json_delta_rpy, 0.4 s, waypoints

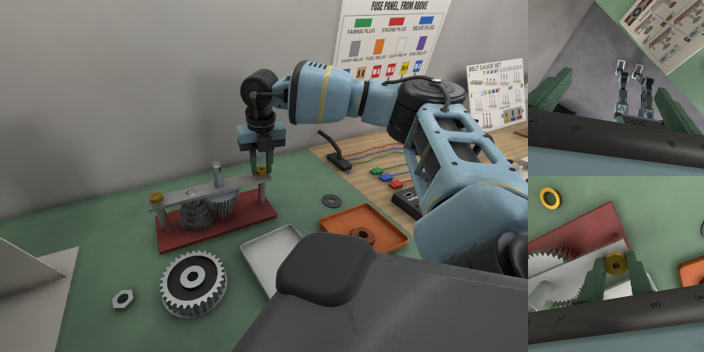R 477 -502 132, 1 -2 -100, -65 -76 1, 28. L 425 260 398, 0 0 -100, 0 -100 0, 110. Base. Head -54 36. Camera 153 -71 496, 48 -65 -58, -81 -59 0

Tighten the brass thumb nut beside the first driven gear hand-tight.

{"right": {"position": {"x": 0.1, "y": 1.2, "z": 0.0}, "rotation": {"roll": 0.7, "pitch": -0.3, "yaw": -51.1}, "grip": 0.00}, "left": {"position": {"x": 0.0, "y": 0.5, "z": 0.0}}, "base": {"forward": -0.1, "left": 0.0, "turn_left": 0.0}, "head": {"pan": 0.1, "tilt": 0.0}}
